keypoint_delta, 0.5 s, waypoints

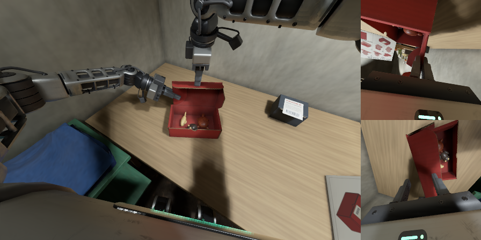R 62 242 391, 2 98 20, -8 20 -98, 55. L -11 347 406, 90 42 -8, 9 0 100, 6. Base. Head 10 52. Camera 476, 0 79 62, 100 0 0

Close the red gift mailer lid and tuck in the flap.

R500479510499501500499501500 L499501501499500493500500505 B500500500
